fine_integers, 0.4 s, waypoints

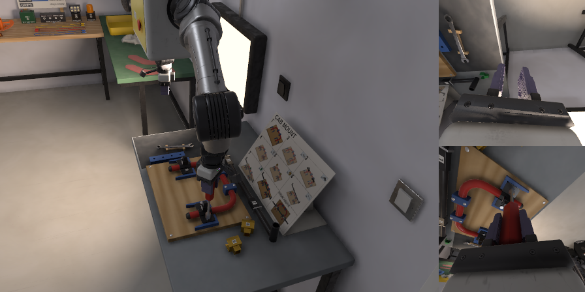R 52 -376 196, -1 0 -100, -74 -68 0, 29. L 62 321 207, 0 0 -100, 26 96 -1, 28. Base. Camera -266 -1189 993, 31 75 -58, 94 -35 6
5167,-37587,19594,28754,-12652,-107,2903,6169,32129,20703,-4160,-31123,81,2770,0,0,0

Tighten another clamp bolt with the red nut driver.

5209,-37521,20595,30329,-8434,28,0,6198,32103,20685,-4163,-31131,84,2770,-2,-12,1
